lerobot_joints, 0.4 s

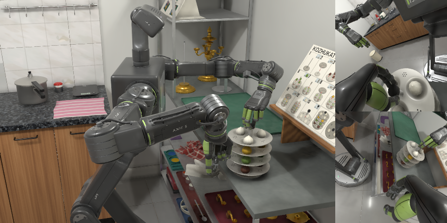R joints 75 100 -62 122 118 -85 -50, 279 -379 223, -7 -22 -97, 26 94 -23, 18, tips 15 31 124, 23 63 126, 6 63 125, -10 40 66, -21 39 60. L joints 87 18 -77 76 121 -86 -68, 444 -11 209, -2 -3 -100, 60 80 -4, 25, tips 16 -25 125, 24 -65 125, 6 -66 125, -10 -43 56, -22 -42 51. Torso joints 454. Base. Camera 238 -1361 800, -8 92 -37, 100 8 -1
{"right_j1.pos": 75.3, "right_j2.pos": 99.9, "right_j3.pos": -61.5, "right_j4.pos": 122.1, "right_j5.pos": 118.2, "right_j6.pos": -85.4, "right_j7.pos": -49.8, "right_grip.pos": 18, "right_thumb_x.pos": 15.0, "right_thumb_y.pos": 30.6, "right_thumb_z.pos": 124.4, "right_index_x.pos": 23.3, "right_index_y.pos": 63.4, "right_index_z.pos": 125.7, "right_middle_x.pos": 6.1, "right_middle_y.pos": 63.1, "right_middle_z.pos": 125.3, "right_ring_x.pos": -10.1, "right_ring_y.pos": 40.4, "right_ring_z.pos": 66.0, "right_little_x.pos": -21.1, "right_little_y.pos": 39.0, "right_little_z.pos": 59.7, "left_j1.pos": 86.6, "left_j2.pos": 18.5, "left_j3.pos": -77.1, "left_j4.pos": 76.2, "left_j5.pos": 120.6, "left_j6.pos": -86.0, "left_j7.pos": -68.0, "left_grip.pos": 26, "left_thumb_x.pos": 15.9, "left_thumb_y.pos": -25.2, "left_thumb_z.pos": 124.9, "left_index_x.pos": 23.9, "left_index_y.pos": -64.9, "left_index_z.pos": 125.5, "left_middle_x.pos": 6.2, "left_middle_y.pos": -65.6, "left_middle_z.pos": 125.2, "left_ring_x.pos": -10.1, "left_ring_y.pos": -43.0, "left_ring_z.pos": 55.8, "left_little_x.pos": -22.1, "left_little_y.pos": -42.3, "left_little_z.pos": 50.8, "t1.pos": 454.2, "forward.pos": 0.0, "left.pos": 0.0, "turn_left.pos": 0.0}

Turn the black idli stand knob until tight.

{"right_j1.pos": 74.4, "right_j2.pos": 100.2, "right_j3.pos": -61.1, "right_j4.pos": 122.3, "right_j5.pos": 118.1, "right_j6.pos": -84.9, "right_j7.pos": -50.0, "right_grip.pos": 18, "right_thumb_x.pos": 14.9, "right_thumb_y.pos": 31.5, "right_thumb_z.pos": 124.4, "right_index_x.pos": 23.3, "right_index_y.pos": 63.4, "right_index_z.pos": 125.7, "right_middle_x.pos": 6.0, "right_middle_y.pos": 62.8, "right_middle_z.pos": 125.1, "right_ring_x.pos": -10.2, "right_ring_y.pos": 40.7, "right_ring_z.pos": 65.9, "right_little_x.pos": -20.8, "right_little_y.pos": 39.0, "right_little_z.pos": 59.6, "left_j1.pos": 90.0, "left_j2.pos": 29.6, "left_j3.pos": -83.3, "left_j4.pos": 96.3, "left_j5.pos": 107.8, "left_j6.pos": -61.4, "left_j7.pos": -27.3, "left_grip.pos": 43, "left_thumb_x.pos": 15.7, "left_thumb_y.pos": -17.1, "left_thumb_z.pos": 124.0, "left_index_x.pos": 23.7, "left_index_y.pos": -74.6, "left_index_z.pos": 125.6, "left_middle_x.pos": 6.2, "left_middle_y.pos": -74.2, "left_middle_z.pos": 125.1, "left_ring_x.pos": -10.1, "left_ring_y.pos": -42.0, "left_ring_z.pos": 59.8, "left_little_x.pos": -21.6, "left_little_y.pos": -40.8, "left_little_z.pos": 52.7, "t1.pos": 456.1, "forward.pos": 0.0, "left.pos": -0.2, "turn_left.pos": 0.0}
